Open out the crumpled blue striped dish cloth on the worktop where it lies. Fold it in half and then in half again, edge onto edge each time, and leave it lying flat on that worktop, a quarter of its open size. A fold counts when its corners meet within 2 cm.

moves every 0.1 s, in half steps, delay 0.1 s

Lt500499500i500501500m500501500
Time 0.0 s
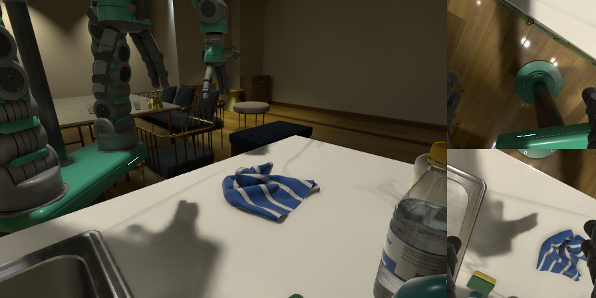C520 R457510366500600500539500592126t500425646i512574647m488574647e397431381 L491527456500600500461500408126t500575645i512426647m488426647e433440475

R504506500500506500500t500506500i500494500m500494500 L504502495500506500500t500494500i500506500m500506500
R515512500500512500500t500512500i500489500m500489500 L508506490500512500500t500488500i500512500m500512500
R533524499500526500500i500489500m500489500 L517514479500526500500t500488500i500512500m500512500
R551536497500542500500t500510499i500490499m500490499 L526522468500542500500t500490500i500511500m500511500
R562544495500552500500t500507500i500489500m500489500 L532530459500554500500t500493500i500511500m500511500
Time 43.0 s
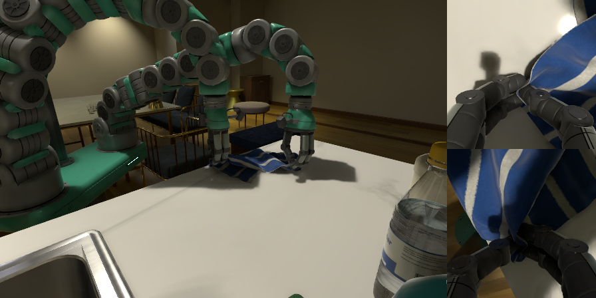C520 R492563409501600499540499408000t500492645i512505647m488505645e438460419 L545569405496599486443509582000t500506646i512496648m488495648e493498444

hold
Ri500480489m500484492
hold
R500500500
L499498502
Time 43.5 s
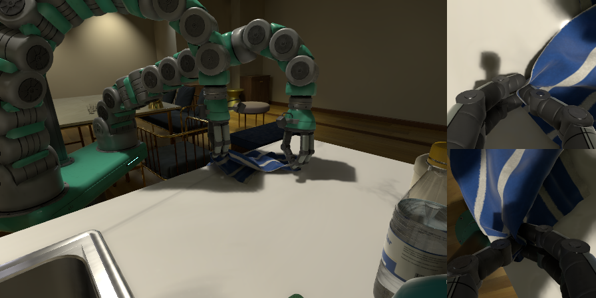C520 R492560408500600499540499409000t500493645i512505647m488505645e438459419 L545569405496599486443509582000t500506646i512496648m488495648e493498444

R496494498 L498490506
R493488497500498500500 L495478513503500499500
R485478494500494500500 L490460524
R479470493500494500500 L486446533504500500500
R475462492500492500500 L486436540505500498500
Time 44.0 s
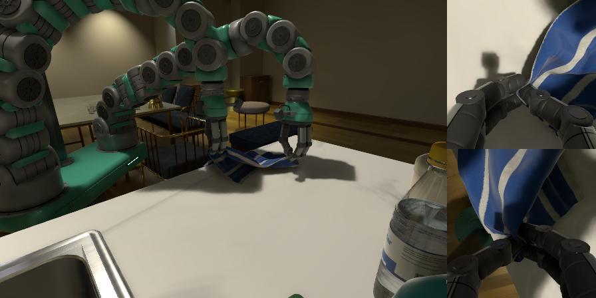C520 R489556407501600499543499410000t500493645i512505647m488505645e434456418 L543561410496599488443508582000t500506646i512496648m488495648e490491447

R473458491500492500500 L482432543507500499500
R471456492500492500500 L477436545507500499500
R470456494499492502500 L474442548506500500500
R468456498501492503500 L468444552504500500500
R467456501501494503500 L462452556506500500500
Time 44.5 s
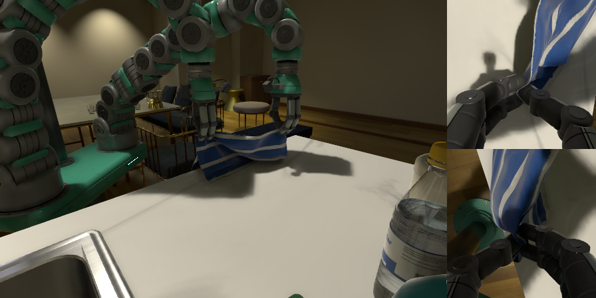C520 R482545406500600500549499413000t500493645i512505647m488505645e425449417 L537545422498600493443505582000t500506646i512496648m488495648e482474455

R465454501500494500500 L459454557507500499500
R464456503500492500500 L460458555507500499500
R461464506499492502500 L456462555
R461474512501494503500 L450474557504500500500
R459480516501494503500e460490518 L449478555504500500500
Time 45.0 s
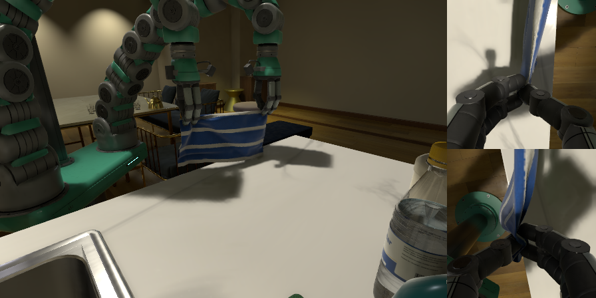C520 R472535407500600500555500416000t500493645i512505647m488505645e414443418 L525535437500600497443502582000t500506646i512496648m488495648e469458465

R461486516 L452486549504500500500
R469492511500496500500 L460488540504500500500
R480496507 L475496529
R490498502 L490498513
R496500500499500502500 L498500504
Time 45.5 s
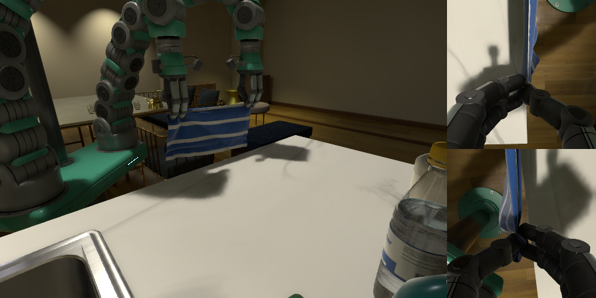C520 R465533409500600500557500418000t500493645i512505647m488505645e407442421 L516533446500600500443500582000t500506646i512496648m488495648e460451471

L503500499
hold
hold
hold
hold
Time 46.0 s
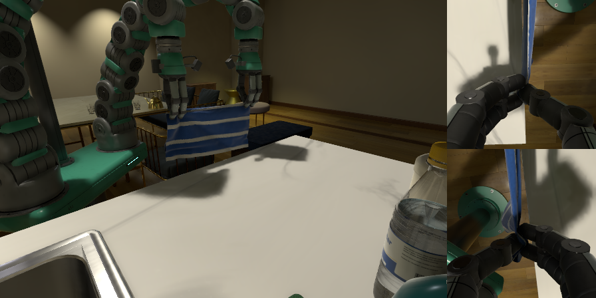C520 R465533409500600500557500418000t500493645i512505647m488505645e407442422 L516533446500600500443500582000t500506646i512496648m488495648e460451471

hold
hold
hold
hold
hold
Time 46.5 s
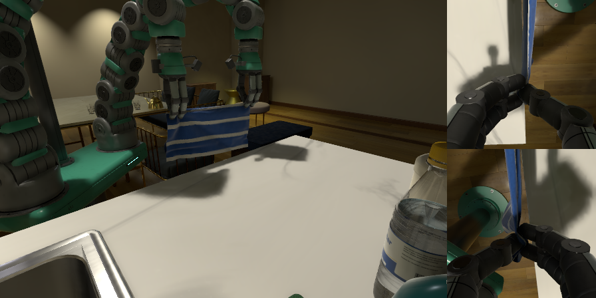C520 R465533409500600500557500418000t500493645i512505647m488505645e407442422 L516533446500600500443500582000t500506646i512496648m488495648e460451471

hold
hold
hold
hold
hold
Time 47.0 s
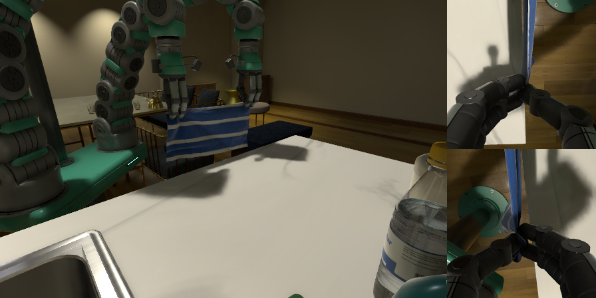C520 R465533409500600500557500418000t500493645i512505647m488505645e407442422 L516533446500600500443500582000t500506646i512496648m488495648e460451471

hold
hold
R505504489 L510504491
R513510479502500501500 L517512479502500501500
R522524462504500502500 L529524462504500502500
R530538448505500504500 L537536452505500504500
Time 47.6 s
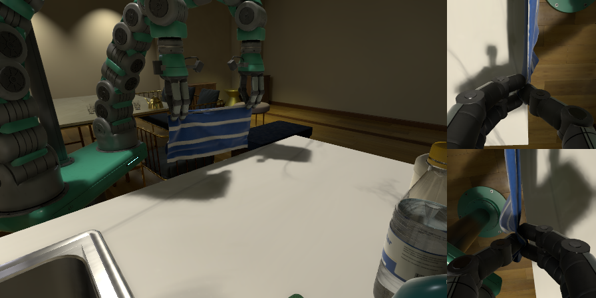C520 R467534407499600501557501418000t500493645i512505647m488505645e409442420 L518534443499600501443499582000t500506646i512496648m488495648e461453469

R535548441508500506500 L542548446508500506500
R537554442510500506500 L541558443510500506500
R534560443510500506500 L541560441511500505500
R536562444512500507500 L540562445510500506500
R537560442512500507500 L541564443510500502500
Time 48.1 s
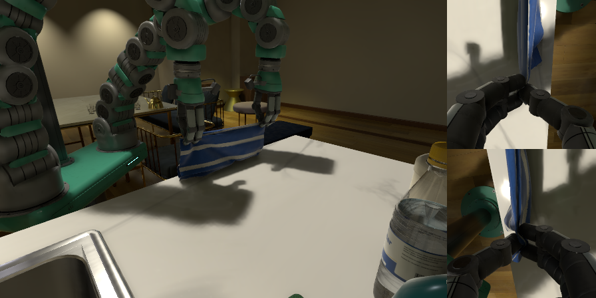C520 R477549392493599510557512419000t500493645i512505647m488505645e429449400 L529548428493599509443489582000t500506646i512496648m488495648e478473451

R537560442511500509500 L540562445507500499500
R538556440512500507500 L541556443503502493500
R536554439512502507500 L538556444502500490500e520570447
R534548443512502507500 L536552444501500487500
R533542447508500506500 L536544450499502487500
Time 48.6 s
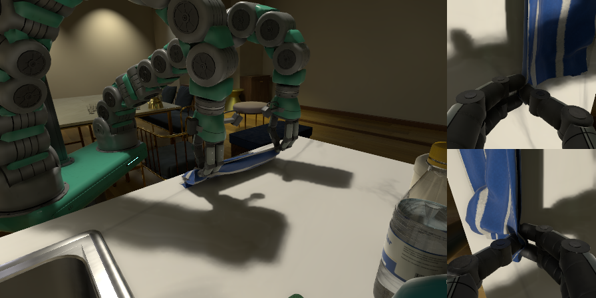C520 R486561379486597520555524420000t500493645i512505647m488505645e443458383 L537561415497599513443487581000t500506646i512496648m488495648e485490440

R529536451507500505500 L533536457496502488500
R525530456506500502500 L526532463496500490500
R517520468504500502500 L520520473497500492500
R510516480 L516514483499500493500
R505508489502500501500 L510510491
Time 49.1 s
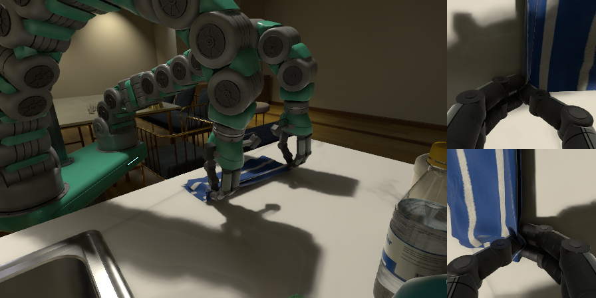C520 R493569369482595525554531422000t500493645i512505647m488505645e455469369 L544569405506599511443495582000t500506646i512496648m488495648e487502432

hold
L502504501
hold
Rt500523487i500481489 Lt500475485
R499498497498500499500t500514492i500489493m500492495 L504502500498500499500t500484490i500513492m500513492
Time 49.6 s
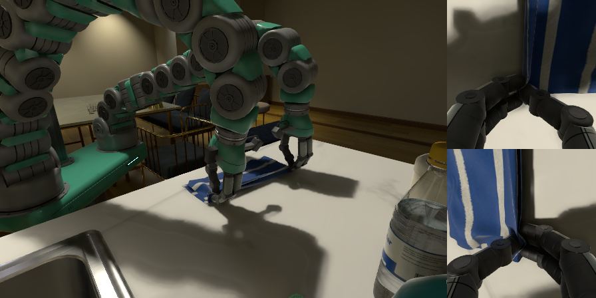C520 R493570369482595526554531422000t500493645i512505647m488505645e455469368 L544569405507599511443495582000t500506646i512496648m488495648e487502432

R500498496496500498500t500497498i500505498m500506500 L505502498t500503497i500495497m500495497
R500498494495500496500t500485500i500516499m500516501 L506502496498500499500t500516499i500484498m500484499
R501498492495500496500t500482501i500518500m500518502 L507504494496500498500t500519501i500481500m500481500
R503498493493500495500t500484502i500516501m500515502 L505504493496502500500t500517501i500482501m500483501
R505500493492500494500t500493501i500507501m500507501 L505502493496502500500t500508501i500491501m500492501
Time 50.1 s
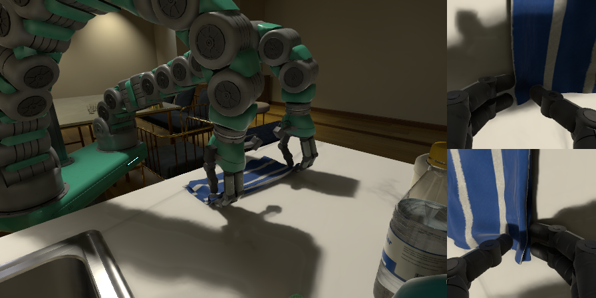C520 R494569368484596522555527421023t500479645i512519646m488519646e454468369 L546569404508599509443497582021t500520645i512482646m488481646e488502432

R506502492488500493500m500502500 L506502492494500500500t500502500i500497500m500498500
R506502490487500490500 L507502488491500501500m500501500
R506502490483500489500t500501500 L507502488489500500500t500499500
R508504490481500488500 L508506490489500500500
R508506492481500488500 L508504492490500502500
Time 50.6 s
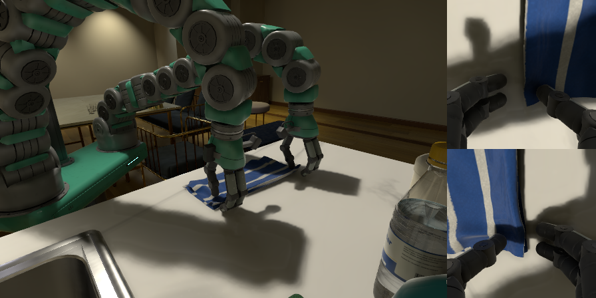C520 R495570365492599511557513419031t500475645i512523647m488523647e451466375 L547570401508600502443503582031t500525646i512477646m488477647e489503433

R502508494483500489500 L507510494492500503500
R502506496489500491500 L504508495495500502500
R501500498493500495500 L500498496
R503486499497502497500 L498484499496502498500
R503468499498504499500 L497468503497504497500
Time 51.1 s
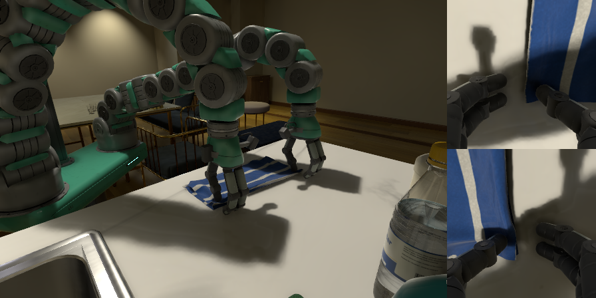C520 R496570364500600500557500418030t500476645i512523647m488523647e448464383 L548570400506600496444506582030t500524646i512477646m488477647e491503435

R511456500500514500500 L481456514497514497500e474434515
R520456498503528499500 L465458522500528500500e462418523
R529464497505546498500 L442462537500546504500e455406536
R538478498507560499500 L424476547502560510500
R546488504506568500500 L414484545502570510500
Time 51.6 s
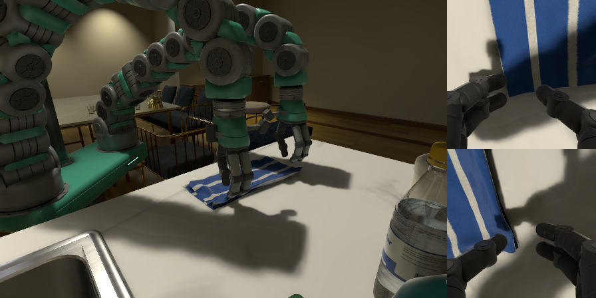C520 R501561363501600502535502406030t500476645i512523647m488523647e448461382 L539561406504600494465507594030t500524646i512477646m488477647e484487441

R546492515506572502500 L415488538502572505500
R544496529503574503500 L411494526502574501500
R543500542502576505500 L410502515502576496500
R535508551501578507500 L413504505500578494500
R532510559500578506500 L423506498500576494500
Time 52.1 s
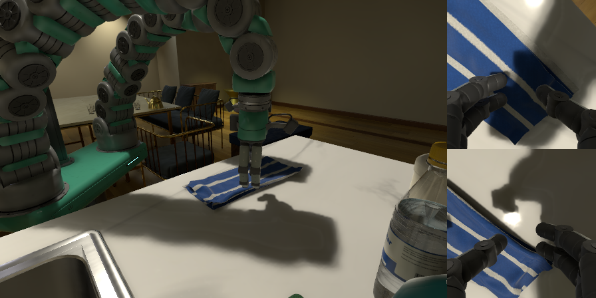C520 R512560370500600505470505405030t500476645i512523647m488523647e455466383 L516560413501600495530505595030t500524646i512477646m488477647e468469449

R523512566498576506500 L435512490502576494500
R514516566498572506500 L443516485502572494500
R506518554498558504500 L458520487503558497500
R502518538498540504500 L476518490502540496500
R501510520499522502500 L487512495501520498500
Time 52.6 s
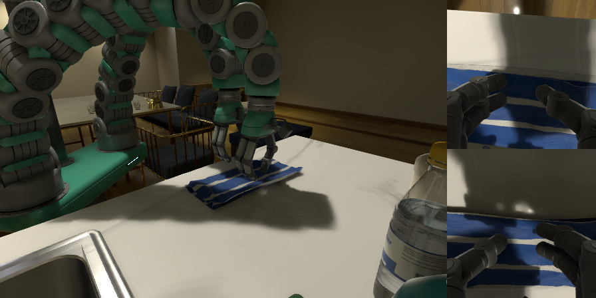C520 R516564386497600504420500440030t500476645i512523647m488523647e460471394 L501564410503600496580500559030t500524646i512477646m488477647e455464448

R501504509
hold
hold
R503508497 L504508495
R508516497500496500500 L508516490499498502500
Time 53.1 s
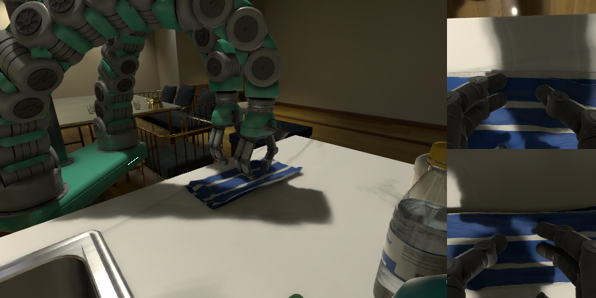C520 R517565387497600504418500443030t500476645i512523647m488523647e461472394 L501565410503600496582500557030t500524646i512477646m488477647e455465447

R510528498499496502500 L512528487499496502500
R510532498499496502500 L512532487499496502500
R505530498 L508530492
R503522499 L502520496
R500512500 L501510498
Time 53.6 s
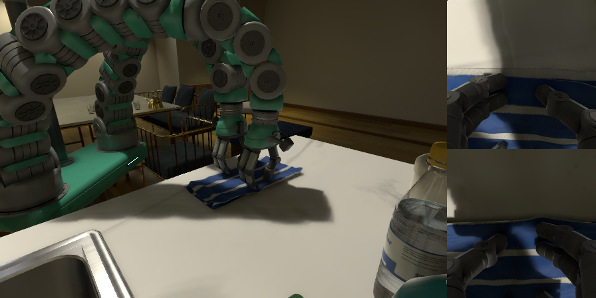C520 R518572386496600503419499441030t500476645i512523647m488523647e464476393 L503571407502600495581501559030t500524645i512477646m488477647e459470445

hold
Li500500501
hold
Rt500502500i500498500m500497500 Lt500498500i500501501m500503500
R501506503t500505500i500496500m500495500 L502506501t500496500i500504501m500505500
R503506503 L504506502
R505506504t500504500i500496500m500495500 L507506505t500496500i500504500m500505500
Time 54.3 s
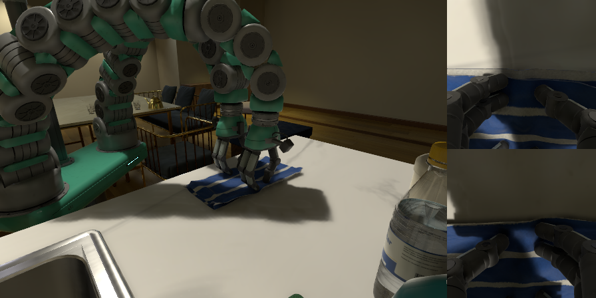C520 R519572387496600503419499441023t500480645i512521646m488520647e464476394 L503572407502600495581501559024t500521645i512479646m488480647e459470445

R505506504t500504500i500496501m500495500 L508506506t500496500i500504500m500505500
R507506505t500504500m500495500 L508506506t500496500i500504500m500505500
R507506505t500504501i500497501m500495500 L508506506t500497501m500505500
R507506505t500504501i500496501m500495500 L508506506t500497501i500503501m500505500
R507506505t500504501m500495500 L508506506t500497501i500503501m500505500
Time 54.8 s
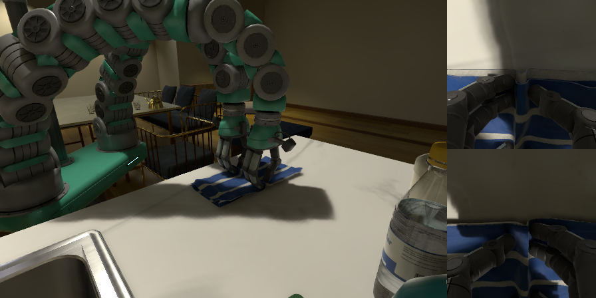C520 R520572388496600503419499441012t500486645i512516646m488514647e465477394 L505572408502600495581501559012t500514645i512484645m488486647e460470446

R505506504t500504501i500496501m500495500 L507506505t500497501m500505500
R503506503t500504501i500496501m500495500 L507506505t500497501i500503501m500505500
Rt500505500i500496501m500494500 Lt500497501i500503501m500505500
R500506500t500505500i500496501m500494500 Lt500497501i500503501m500506500
R500506500t500506499i500495500m500493499 L502506501t500496501i500503501m500506500
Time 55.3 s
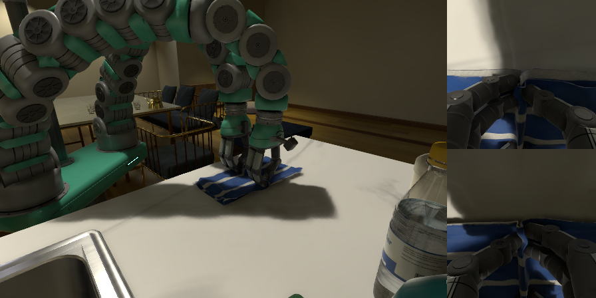C520 R521571389496600503420499441000t500492646i512510647m488508648e466478394 L506571409502600495581501559001t500509645i512489646m488492647e461470446

R500504500t500501499i500495500m500495499 L502504501t500501500i500504500m500507499
R498492499t500506497i500496498m500494497 L502492501t500501500i500505500m500503499
R498476499t500516492i500489495m500487494 L502476501i500505500
R498458499t500525486i500483491m500481490 L500458500i500505500
R500454500t500527484i500481490m500479489 L500452500i500506500
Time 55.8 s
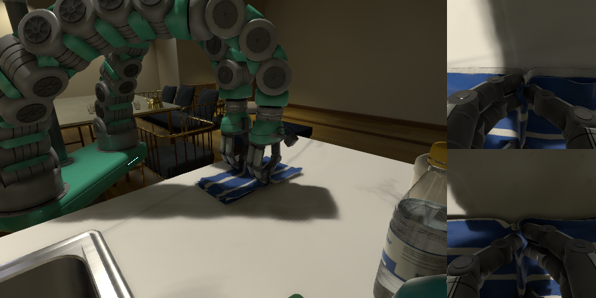C520 R521567389496600503420499441000t500493646i512508646m488507647e465475393 L506567409502600495581501559000t500511646i512493647m488494647e460468447

R500468500 L500466500t500498499i500506499
Ri500482491 Lt500497499i500502499m500502499
Rt500525485 Lt500487495i500508496m500509496
R500500500 Lt500479489i500515492m500516492
Lt500474485i500520489m500520490
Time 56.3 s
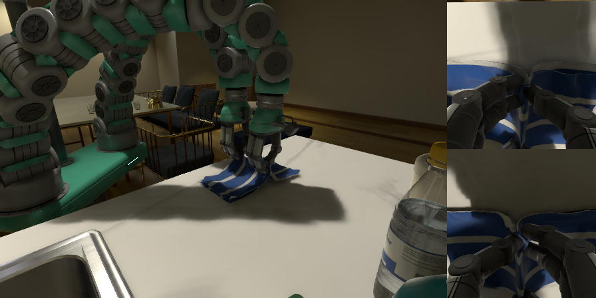C520 R521563389496600503419499441000t500493646i512507646m488507647e464474393 L506563409502600495581501559000t500510646i512495647m488496647e459466448

Lm500519490
hold
R504488500 L501490503
R506474500 L504474502
R511452500501500498500 L509450504
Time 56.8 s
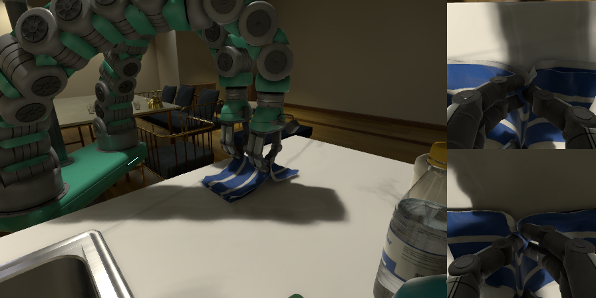C520 R522561389496600503420499441000t500493646i512507646m488507647e464473393 L506561409502600495581501559000t500509646i512495646m488496646e459466448

R513432501 L513432505501500498500
R519416501 L519416506
R525410502 L524412505
R527416503 L526418506502500501500
R525430502502502501500e529506477 L526430506
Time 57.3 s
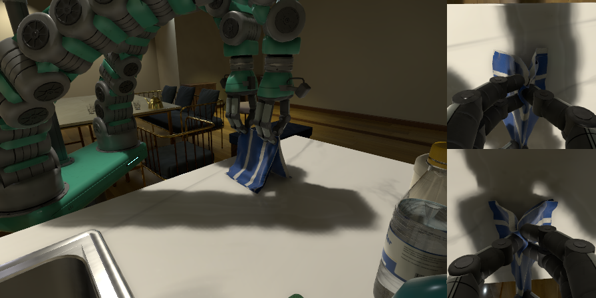C520 R527540390497600504420500440000t500493646i512507646m488507647e466469388 L511540411503600495581500559000t500509646i512495646m488496646e459459450

R518456499e520500489 L517456501
R505484493502500501500e506494500 L505482498501500498500
R491510485503500497500e482480501 L487508488503500497500
R478524480505500493500e461468501 L475524483505500493500
R465532475505500493500 L465532475506500492500
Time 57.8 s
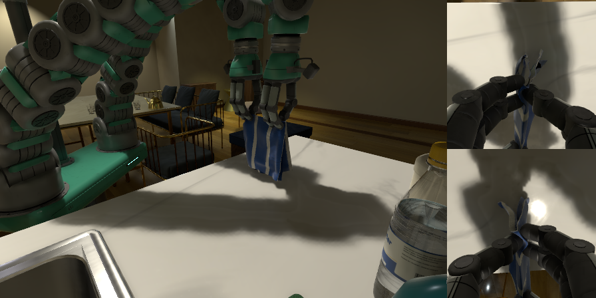C520 R527537388499600507419503441000t500493646i512507646m488507647e465466387 L512537409505600498581497559000t500509646i512495646m488496646e457458448

R457534469506500492500 L458534472506500490500
R452538465506502490500 L451538467508500490500
R446540463508502486500e436476497 L448542463510500487500
R445550460509502482500e437486496 L442554463511498485500
R441558454512502481500 L440558458512498481500
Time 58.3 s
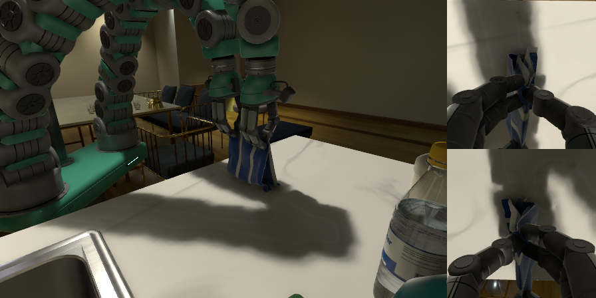C520 R515547380510599514420516442000t500493646i512507646m488507647e450459385 L500547400516599505580484558000t500509646i512495646m488496646e444459437

R440558456513500479500 L439562460514500482500
R441558454513500479500 L440560458515500480500
R440554456513502479500 L435558458515500480500
R441552459512502481500 L437556459513500479500
R447546461511500485500 L444548462511498483500
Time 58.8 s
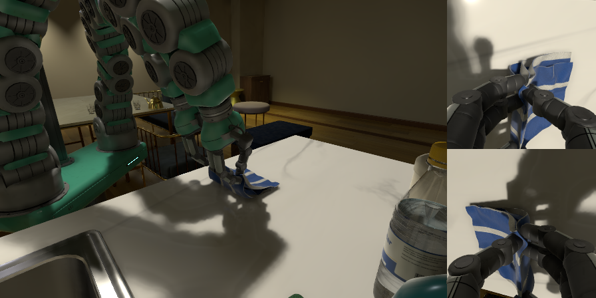C520 R500562369527593526424537446000t500493646i512507646m488507647e434459369 L485561390533593518575463555000t500509646i512495646m488496646e424468419

R452538465509500489500 L449540466508498486500
R458530470506500492500 L456534471506500490500
R469522476503500493500 L464526477505500493500
R479514483502500494500 L476518484504500495500
R489508489 L485512489
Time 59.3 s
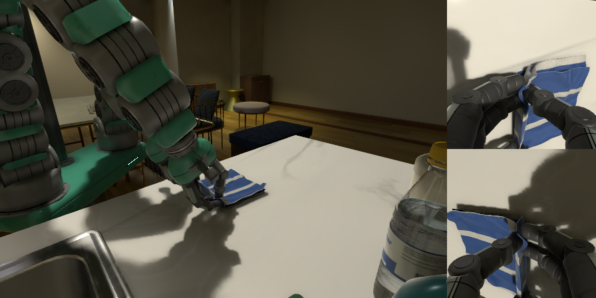C520 R491569362535588532428547448000t500493646i512507646m488507647e424462354 L476569383540588524571453553000t500509646i512496646m488496646e413477410

R496504494
hold
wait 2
Lt500478487i500516491m500516491
L500500500498500504500t500490493i500504496m500504496
L500498500496500505500t500506499i500490500m500489500
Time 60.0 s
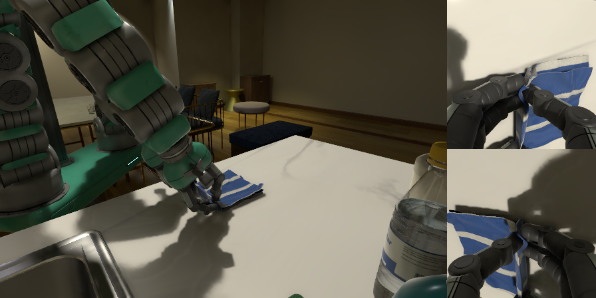C520 R490570361535588532428547449000t500493646i512507646m488507647e424463354 L475569382540589523571454553000t500509645i512495646m488496646e413477410

L500498500495500507500t500513500i500484501m500483501
L500496500494500508500t500514501i500483501m500482501
L500494500494500508500t500510501i500489501m500488501
L499486502493500512500t500503500i500496500m500495500
L499476502491500518500m500499500
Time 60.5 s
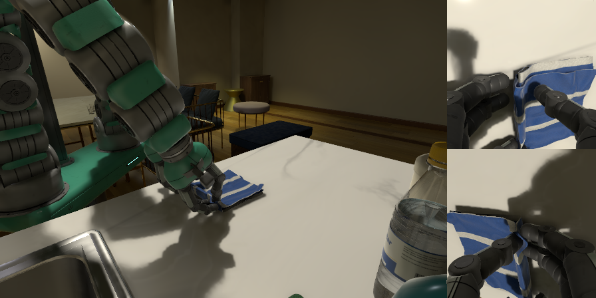C520 R490569361535588531428547449000t500493646i512507646m488507647e424463354 L474568382533593519575462555027t500523645i512478647m488478647e417473413

L505466509490506524500m500501500
L517464518490516528500
L536474534493532527500
L553490550496548524500
L564498559500558522500
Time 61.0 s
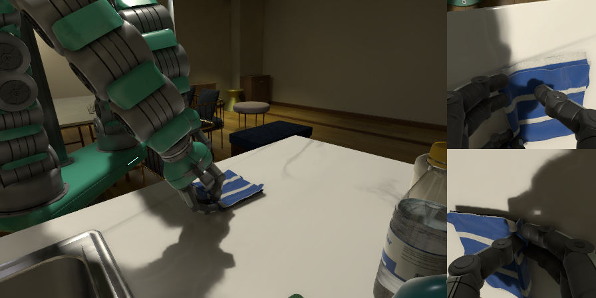C520 R490569361535588531428547449000t500493646i512507646m488507647e424463354 L480561389514599507591484539026t500522645i512479646m488479647e434464427

L568502561499562519500
L566510560498562516500
L561518556496558516500
L545522542495544511500
L529520529498528506500
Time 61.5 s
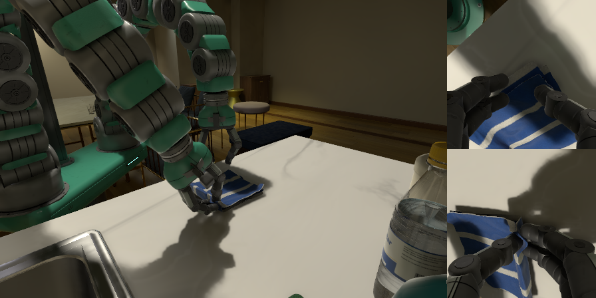C520 R490569361535588531428547449000t500493646i512507646m488507647e424463354 L495564402502600501600499493026t500522645i512479646m488479647e451465439

L512512513499514502500
hold
hold
hold
L500506500500492500500
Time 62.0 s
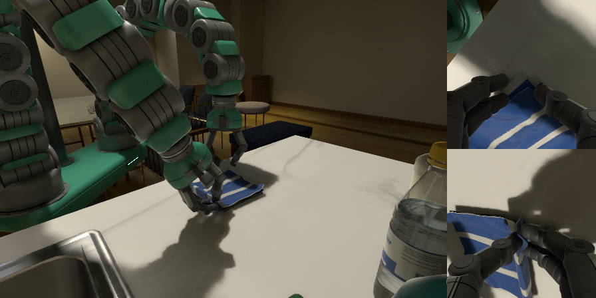C520 R490569361535588531428547449000t500493646i512507646m488507647e424463354 L497566405500600500599500484026t500522645i512479646m488479647e456467443

L500516500501484503500
L500524500501482503500
L500528500500484500500
L500522500
L501516498
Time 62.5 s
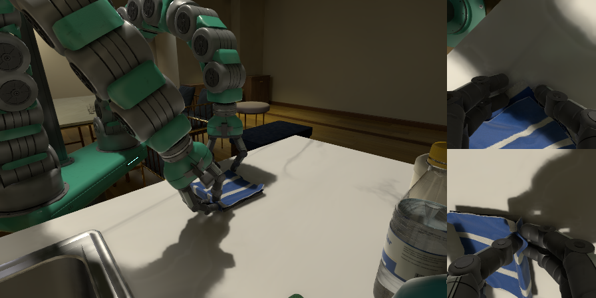C520 R490569361535588531428547449000t500493646i512507646m488507647e424463354 L497571405499600500600501497026t500522645i512479646m488479647e457470442

hold
hold
L501504498499496502500t500498500i500503500m500502500
L503504499499492502500t500496500i500505500m500504500
L505504498500490500500
L505504498500490500500t500496499i500503499m500503499
